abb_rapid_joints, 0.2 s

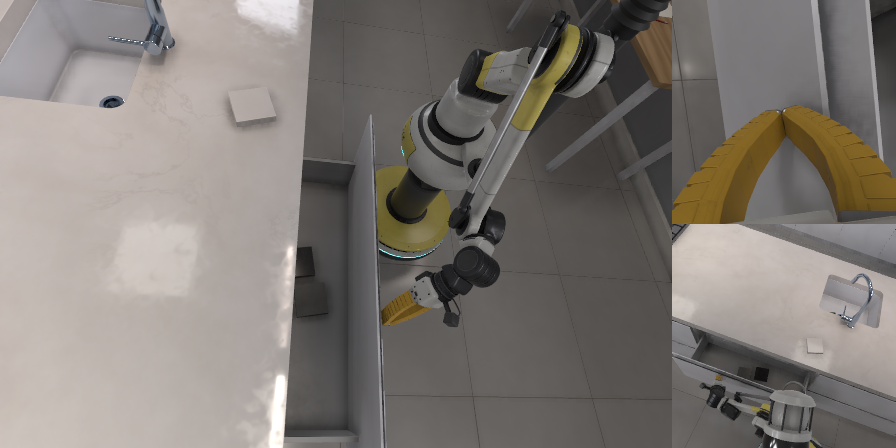R joints -79 45 148 -32 65 166, 280 623 272, 56 32 -77, 80 6 60, 0. Torso joints 16. Camera 535 779 1127, -13 -43 -90, -99 -2 15
MoveAbsJ [-79.0,45.2,147.5,-32.4,65.4,166.4], vmax, fine, tool0;
g_MoveTo 0.0;
Set_torso [15.8];

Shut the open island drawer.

MoveAbsJ [-76.4,45.6,147.0,-31.2,63.9,164.0], vmax, fine, tool0;
g_MoveTo 0.3;
